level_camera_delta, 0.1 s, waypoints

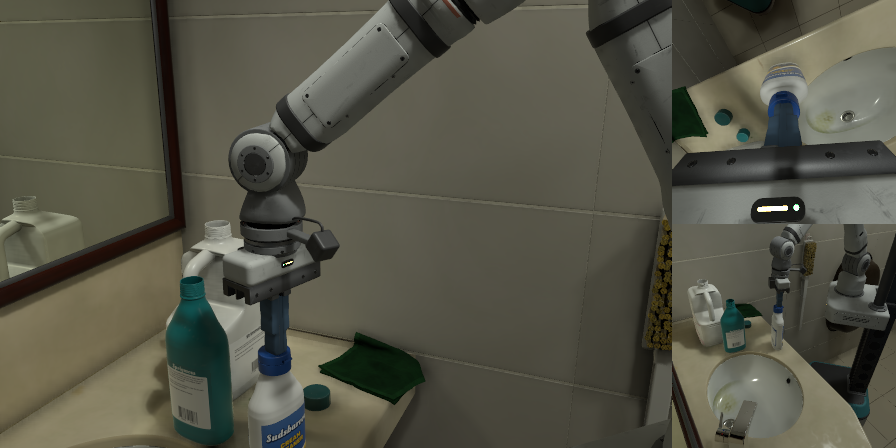R -75 345 664, -1 100 1, -66 0 -75, 0. Camera 572, 0 29 96, 100 1 0

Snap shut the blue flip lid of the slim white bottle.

R500505501500501500500
